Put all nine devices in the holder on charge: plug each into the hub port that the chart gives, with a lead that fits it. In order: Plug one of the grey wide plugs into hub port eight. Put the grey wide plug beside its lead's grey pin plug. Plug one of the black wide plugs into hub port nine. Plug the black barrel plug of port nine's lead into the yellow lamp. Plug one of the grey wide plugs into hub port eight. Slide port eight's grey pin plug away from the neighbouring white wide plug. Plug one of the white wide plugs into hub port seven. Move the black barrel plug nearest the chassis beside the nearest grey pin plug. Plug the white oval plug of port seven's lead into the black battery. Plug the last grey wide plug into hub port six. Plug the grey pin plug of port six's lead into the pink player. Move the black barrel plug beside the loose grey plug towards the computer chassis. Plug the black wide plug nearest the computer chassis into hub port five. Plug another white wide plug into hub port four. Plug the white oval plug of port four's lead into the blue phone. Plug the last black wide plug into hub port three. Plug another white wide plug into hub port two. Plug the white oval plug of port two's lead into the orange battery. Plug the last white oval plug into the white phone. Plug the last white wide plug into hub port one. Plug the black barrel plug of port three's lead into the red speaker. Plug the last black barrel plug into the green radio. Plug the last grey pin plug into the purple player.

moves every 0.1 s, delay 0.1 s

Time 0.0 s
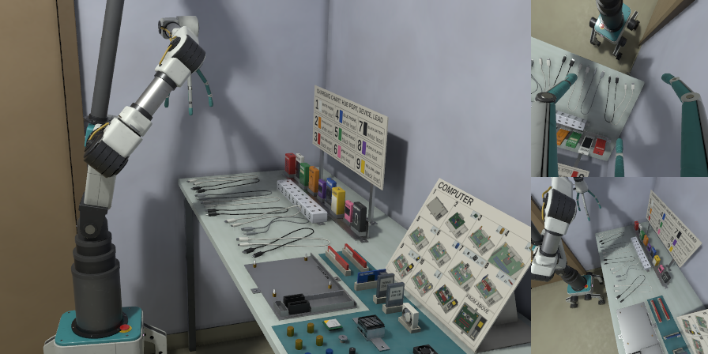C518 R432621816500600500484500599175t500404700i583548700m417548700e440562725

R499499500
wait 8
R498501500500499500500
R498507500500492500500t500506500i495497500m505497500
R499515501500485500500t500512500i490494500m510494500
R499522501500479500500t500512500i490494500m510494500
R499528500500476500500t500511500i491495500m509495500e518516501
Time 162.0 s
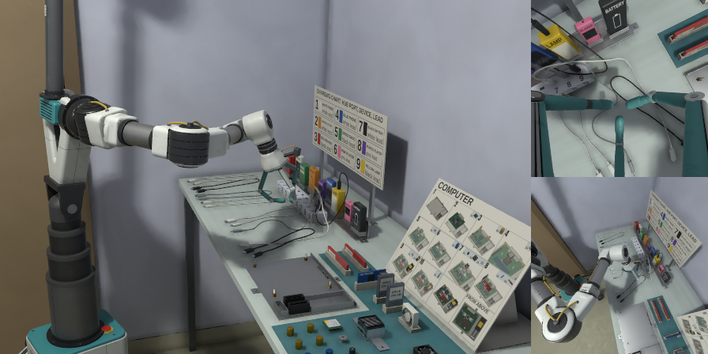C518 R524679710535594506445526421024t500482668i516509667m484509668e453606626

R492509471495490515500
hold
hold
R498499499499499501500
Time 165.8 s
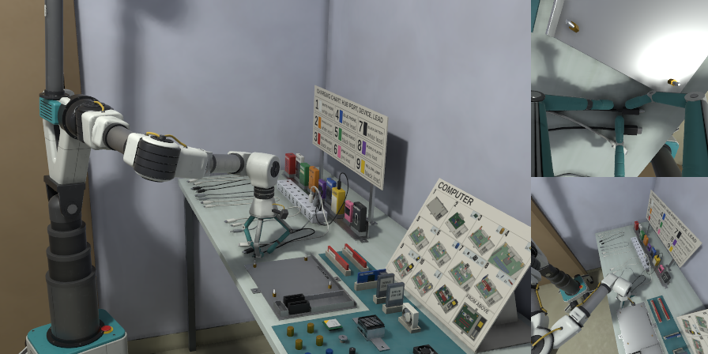C518 R502707670500600499404500473024t500482668i516509667m484509668e436609610

R499501501
hold
hold
hold
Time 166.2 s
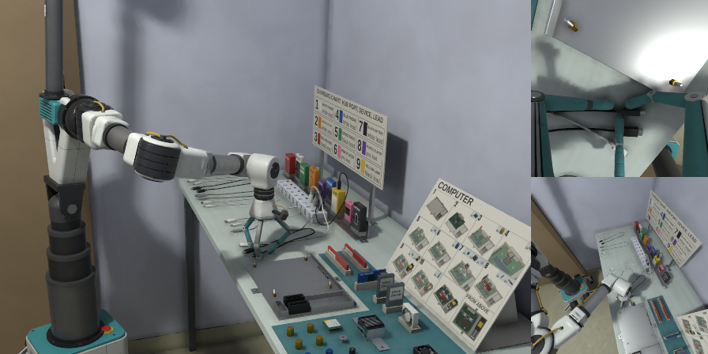C518 R503707670500600500404500474023t500483667i516509667m484509667e436609610

hold
R498499500t500504500i496498500m504498500
hold
Rt500504500i496498500m504498500
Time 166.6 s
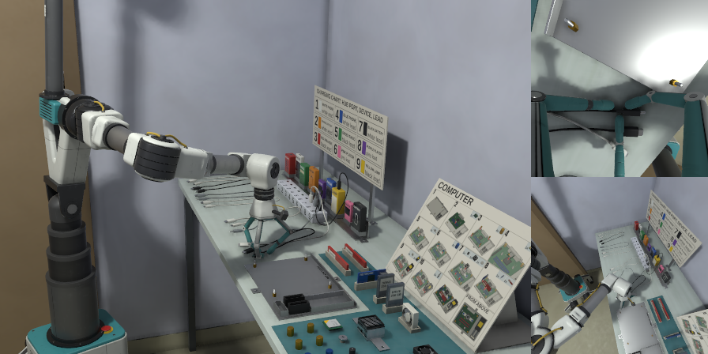C518 R503707670500600500404500473019t500485667i514508667m486508667e436609610

Rt500504501i496498500m504497500
Rt500504501i496498500m504498500
R499499500t500504501i499500500m501500500
Rt500505501i500501500m499501500
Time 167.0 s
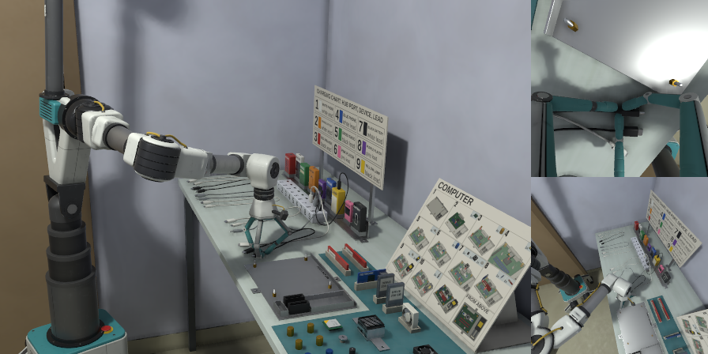C518 R502707670500600500404500473010t500490667i511506668m489506668e436609610

Rt500505500
Rt500505500
Rt500501499i499499499m502499499
Rt500502498i495497497m505497497
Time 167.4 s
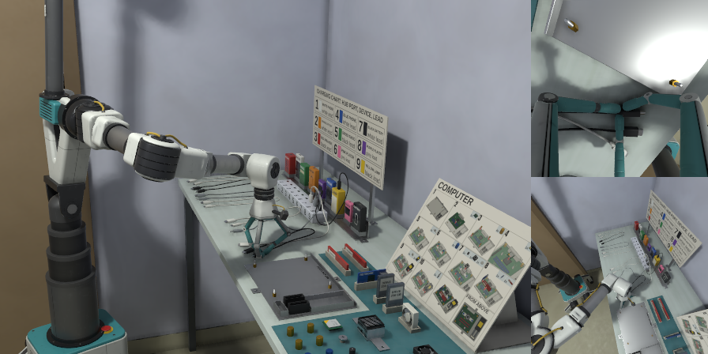C518 R503707670500600500404500473008t500496667i511507668m488507668e436609610

Rt500504497i493496496m508495496
hold
hold
R499499500
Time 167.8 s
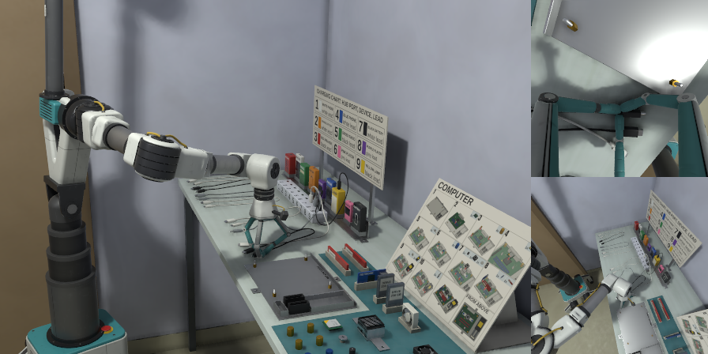C518 R502707670500600500404500473004t500496666i508504666m489506667e436609610

hold
R499500500
hold
hold
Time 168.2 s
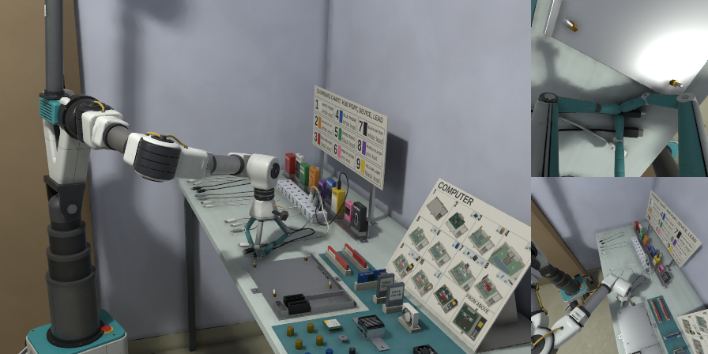C518 R503707670500600500404500473004t500497666i508504666m490506667e436609610

hold
R499495500
R498491500
R498485501
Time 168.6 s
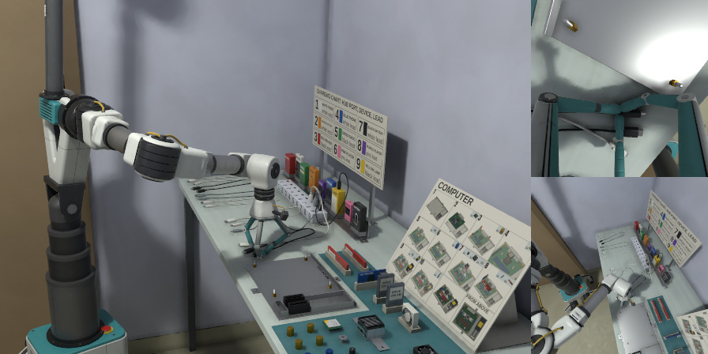C518 R503707670500600500404500473004t500497666i508504666m490506667e436609611

R498480501
R499476501
R499475500
R499481500
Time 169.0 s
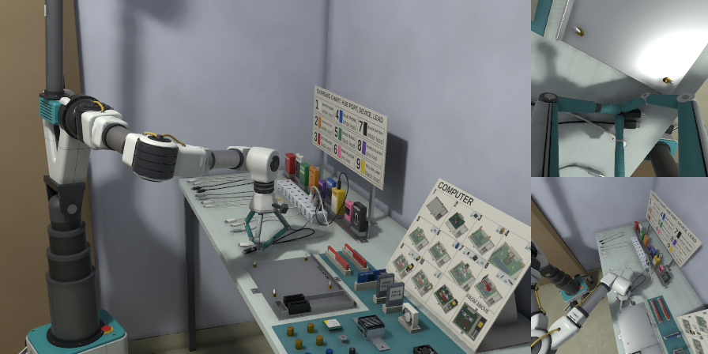C518 R502701670500600500404500473004t500497666i508504666m490506667e435609610

R499488500
hold
hold
hold
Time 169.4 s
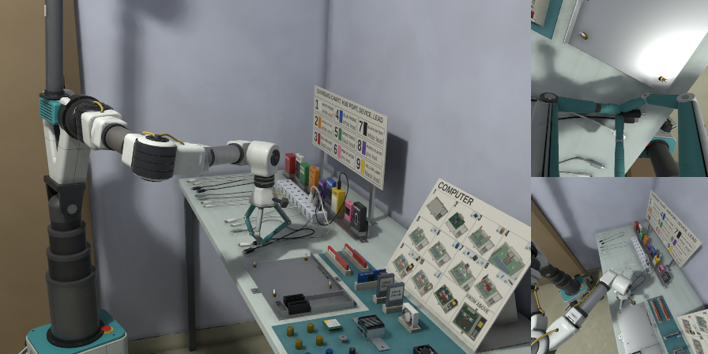C518 R503698670500600500404500473004t500497666i508504666m490506667e435609609

hold
hold
R496497509500503500500
R494496518500507500500
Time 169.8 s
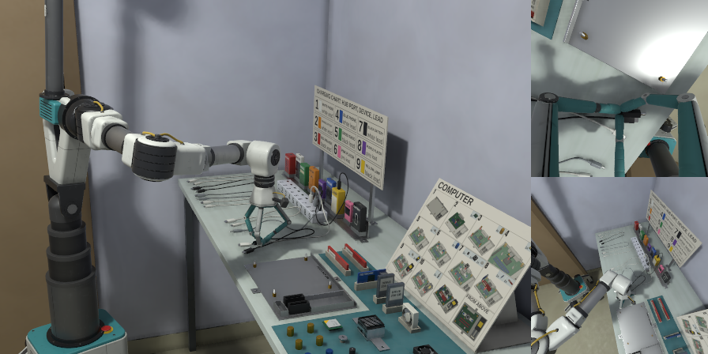C518 R503698670500600500404500474004t500497666i508504666m490506667e435609609

R491496530500512500500
R489496537500517500500
R488498540500520500500
R488501541500521500500
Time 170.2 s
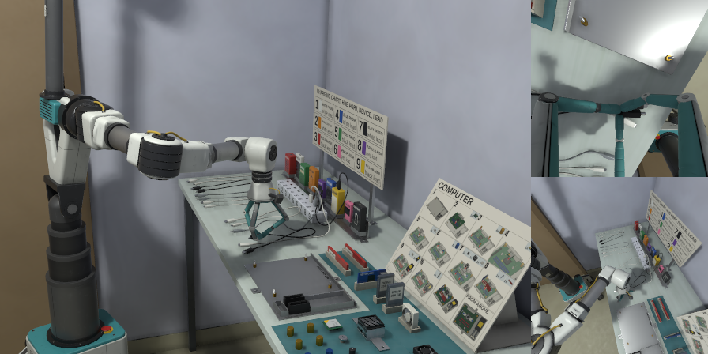C518 R500697679500600500401500487004t500497666i508504666m490506667e438609612

R488505542500521500500
R487509544500521500500
R488515541500517500500
R489520536500512500500
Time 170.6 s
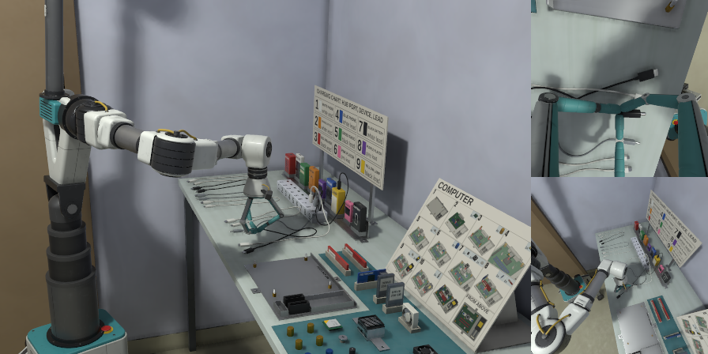C518 R497699693500600499401500511004t500497666i508504666m490506667e445609618

R492521525
R494518515
R496512507
hold
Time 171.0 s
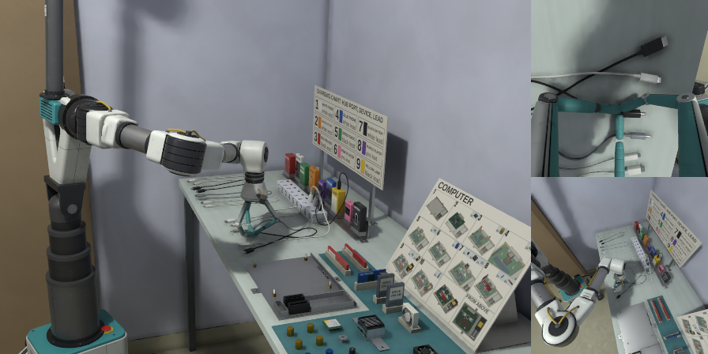C518 R495706701499600499402500519004t500497666i508504666m490506667e450610624

hold
hold
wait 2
Rt500499499i499500499m504498498
Rt500491501i504503501m499501500
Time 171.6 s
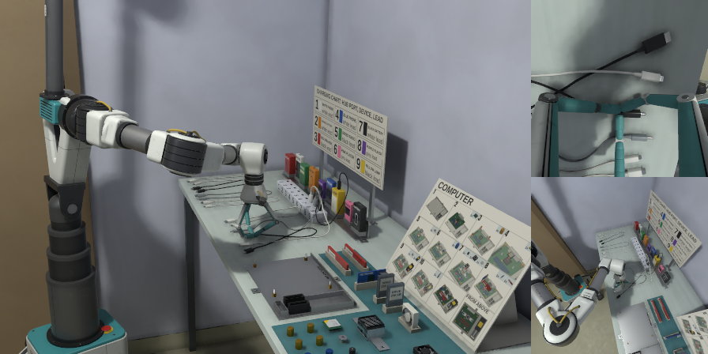C518 R494707701500600499402500519004t500496666i508504666m490506667e451610624

Rt500487501i507505501m495503500
Rt500487502i507506502
Ri505503501m496502500
Rt500498500
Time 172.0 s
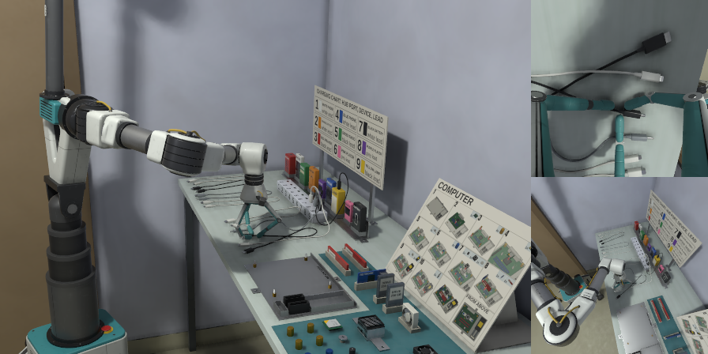C518 R494707701500600499402500519022t500483667i515509667m485509667e451610624

hold
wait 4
R499498500
R499496500
R499493500
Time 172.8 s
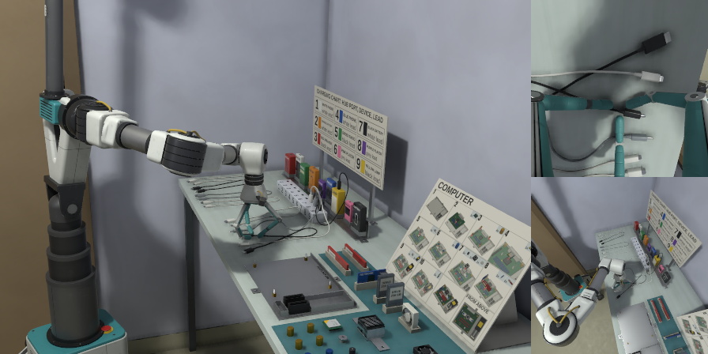C518 R494707701500600499402500519024t500482667i516509668m484509667e451610624

R499489500
R499485500
R499482501
R498480501
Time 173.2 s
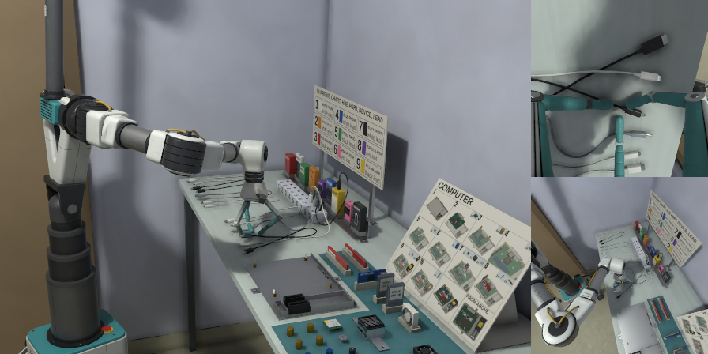C518 R495704701500600499402500518024t500482667i516509668m484509667e450610624

R498485500i499500500
R499490500
hold
hold
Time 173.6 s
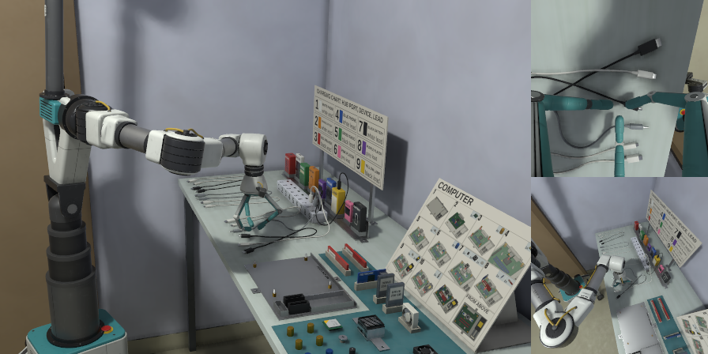C518 R494699701500600500402500518024t500482667i515509667m484509667e450609623

hold
R495496498500493500500
R491493496500486500500
R489491495500481500500
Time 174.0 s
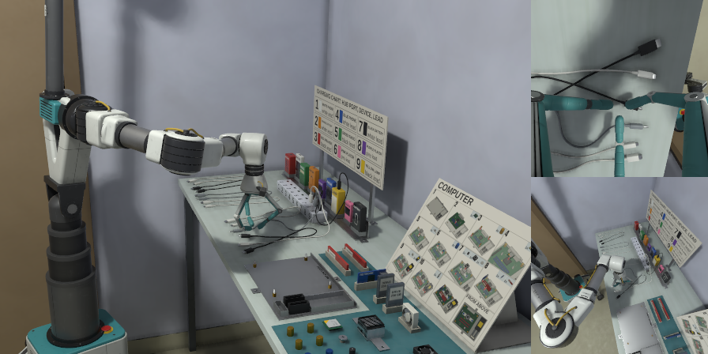C518 R494699701500600499401500517023t500482667i515509667m484509667e450609623

R488491495500479500500
R489493496500478500500
R490494495500478500500
R490494495500478500500
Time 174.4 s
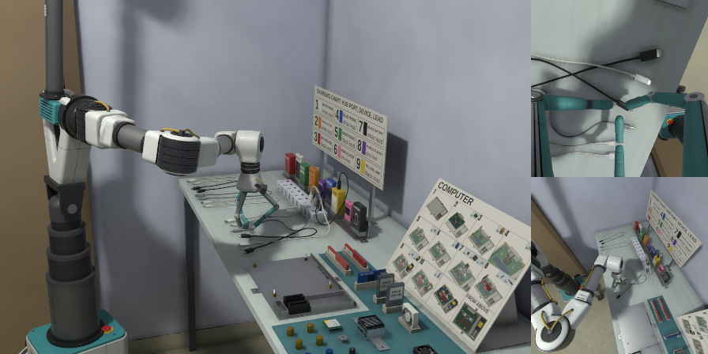C518 R491697699500600499400500495023t500482667i515509667m484509667e447609620

R490495495500478500500
R489495495500478500500
R489496495500478500500
R488497495500478500500
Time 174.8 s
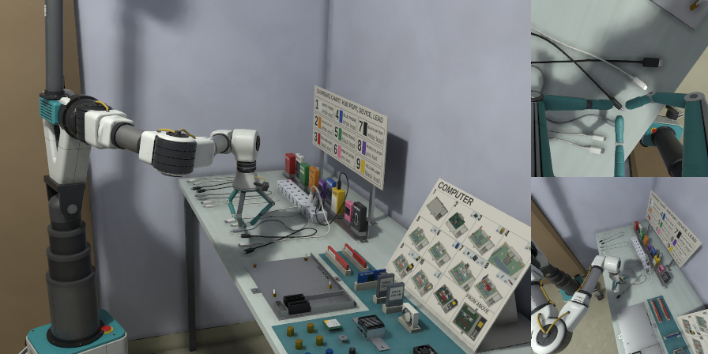C518 R488696698500600499405500470023t500482667i515509667m484509667e445609618

R488498495500478500500
R487499494500479500500
R488499494500481500500
R490499496500486500500
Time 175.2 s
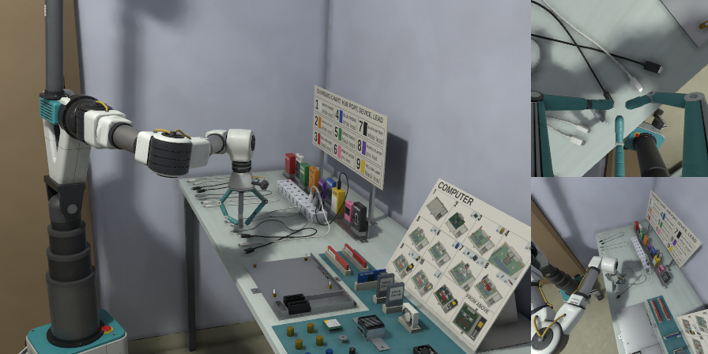C518 R485695696500600499415500448023t500482667i515509667m484509667e443608616

R494499498
hold
hold
hold
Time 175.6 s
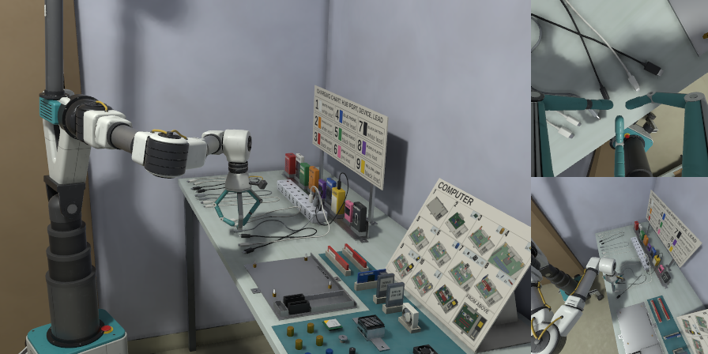C518 R483695695500600500422500438023t500482667i515509667m484509667e441608614

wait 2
R504501496500499500500
R510504491500496500500
R517508485500493500500
R521512482500492500500
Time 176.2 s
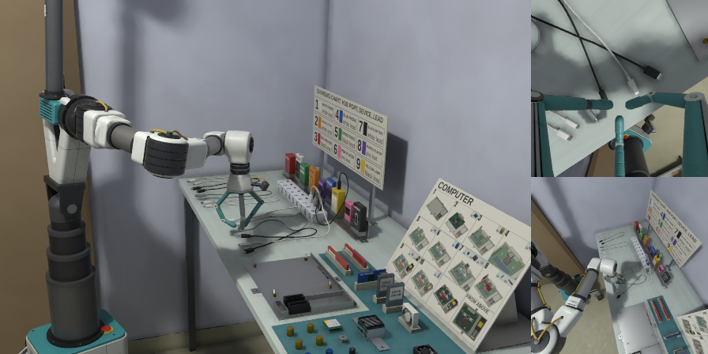C518 R485696693500600499423499436023t500482667i515509667m484509667e441608614

R520516483500493499500
R516519486
R510520491
R505517495
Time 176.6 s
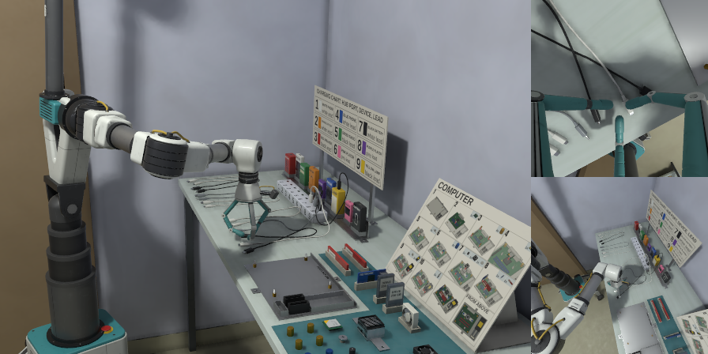C518 R491702688500600500428500431023t500482667i515509667m484509667e440609614

R501513499
R500509500
R499505500
hold
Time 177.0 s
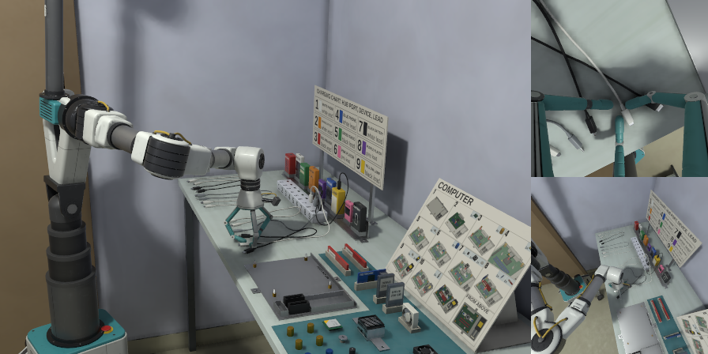C518 R492707687500600499428500430023t500482667i515509667m484509667e441609614

R498501500
hold
hold
Rt500502501i498498500m502499500
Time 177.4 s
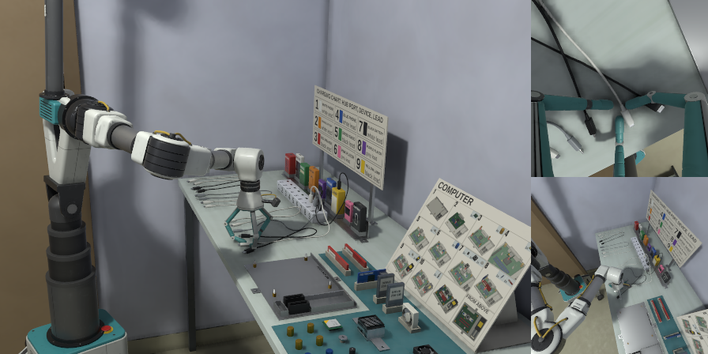C518 R492707687501600500428500430023t500482667i515509667m484509667e441609615

Rt500504501i496497500m504498500
hold
Rt500505500i496498500m504498500
Rt500505500i496498500m504498500
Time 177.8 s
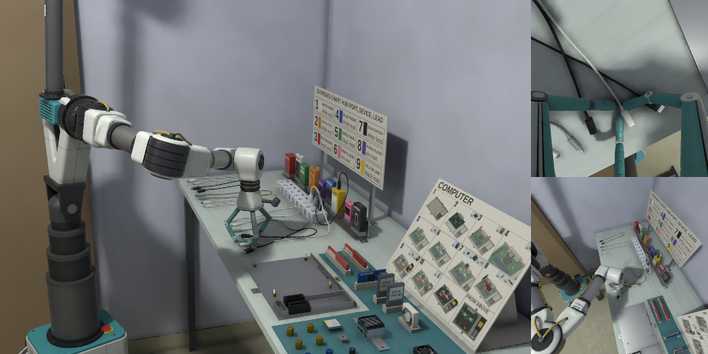C518 R492707687501600500428500430015t500486667i512506668m488507667e441609615

Ri495498500m504498500
R499499500t500504501i500501500m505498500
R499499500t500504501m505498500
Rt500505500m501500499
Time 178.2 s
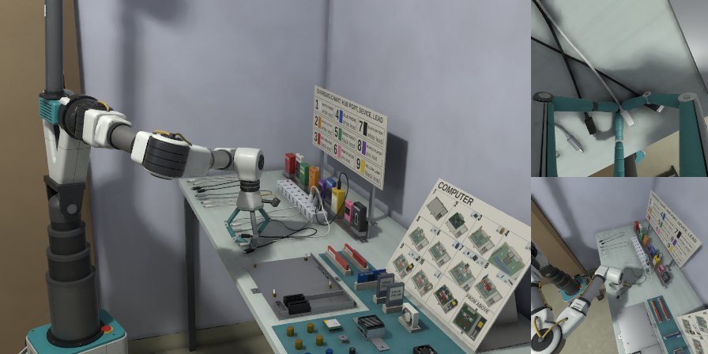C518 R492707687500600500428500430009t500492667i511506668m489505668e441609615

Rt500505500
Rt500501499i496498498m504499498
Rt500502497i492496496m508496496
Rt500502497i492495496
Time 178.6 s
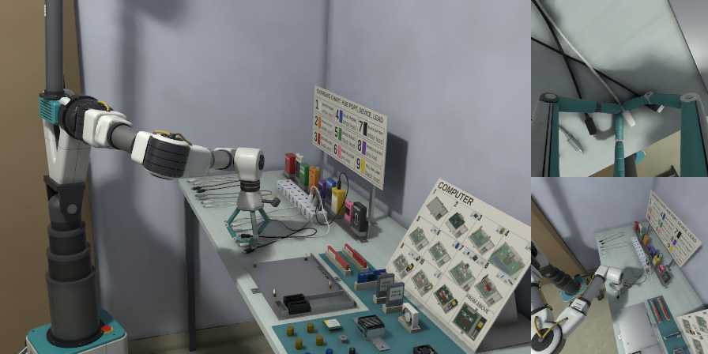C518 R492707687500600499428500430006t500496667i511507668m491505667e441609615

hold
R499499500
R499500500
hold
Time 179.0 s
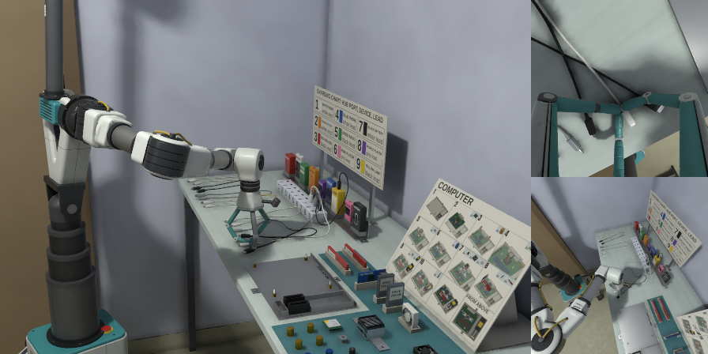C518 R492707687500600499428500430004t500496666i510505667m492503666e441609615

hold
Rm506498498
hold
hold
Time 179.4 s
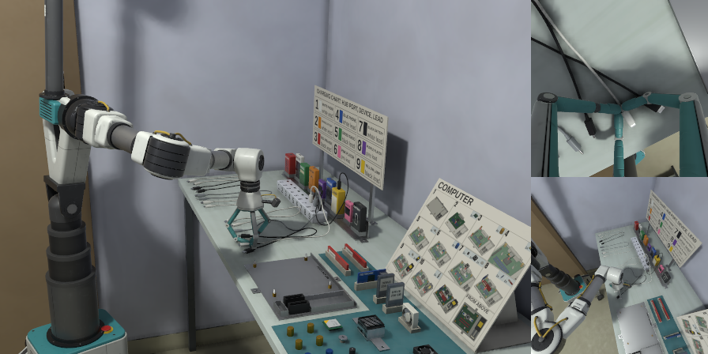C518 R492707687501600499428500430003t500496666i510505667m492503666e441609615

R499495500
R499491500
R499485501
R498481501
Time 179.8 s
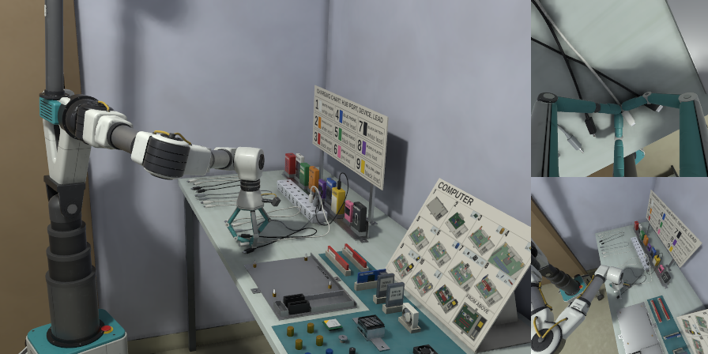C518 R492706687500600499428500430003t500496666i510505667m492503667e441609614

R498477501
R499475500
R499480501
hold
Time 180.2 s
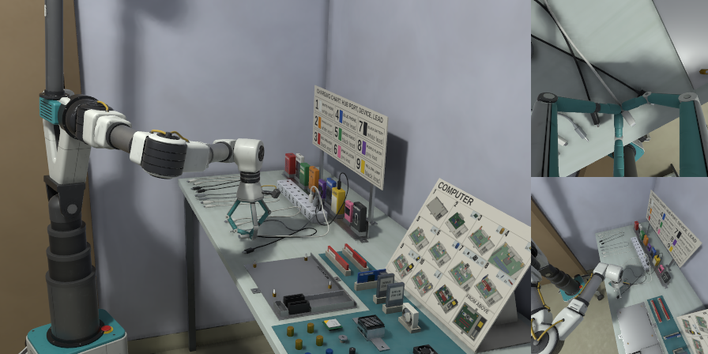C518 R492699687501600500428500430003t500496666i510505667m492503667e440608613

hold
hold
hold
R503484501500500499500
R508469502501501497500
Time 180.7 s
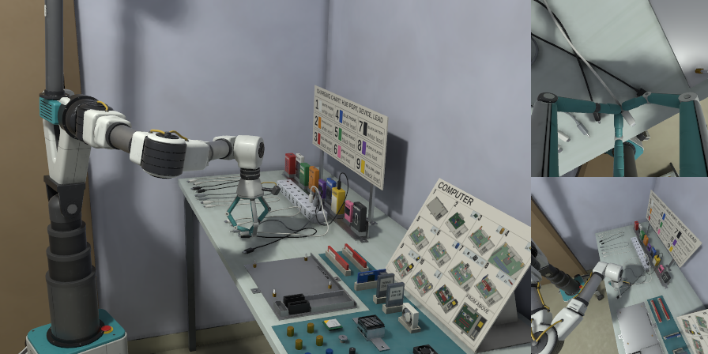C518 R492698687500600500428500430003t500496666i510505667m492503667e440608613

R516454505501502492500
R524447507501504487500
R532446509501505482500
R539448511502506479500
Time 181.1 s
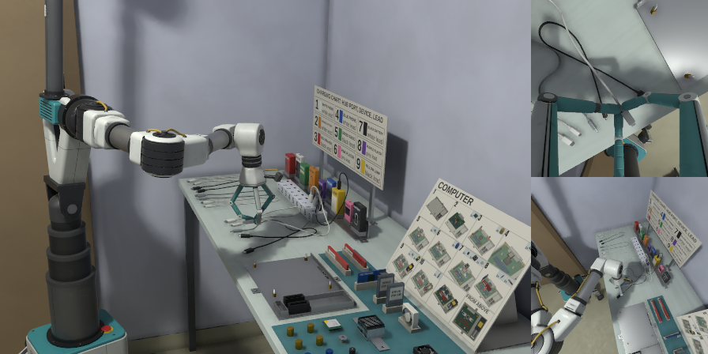C518 R497686688508600500427506432003t500496666i510505667m492503667e439607613

R543454512503506477500
R546459512503507476500
R547465513504507476500
R548469513504506475500
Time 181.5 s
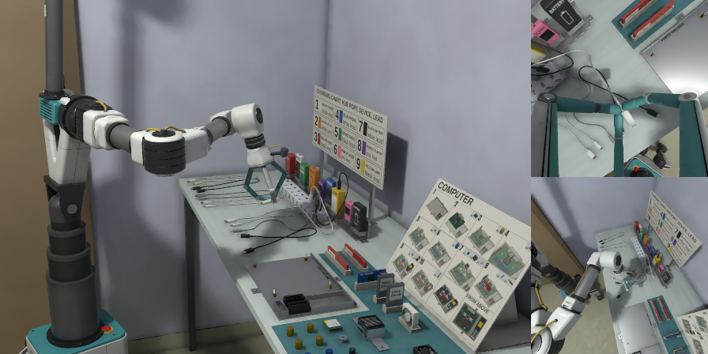C518 R513671692531595501426525437003t500496665i510505667m492503667e440607614

R549474513505506475500
R549477513505506475500
R550481513506505475500
R551484514506505476500
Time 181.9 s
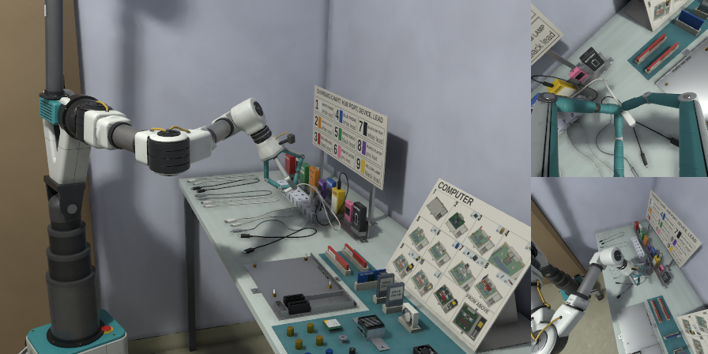C518 R531661696556583502432547444003t500496665i510505667m492503667e443607616

R553487514506504475500
R555490515506504475500
R557495516507504475500e516507516
R559500517507503475500
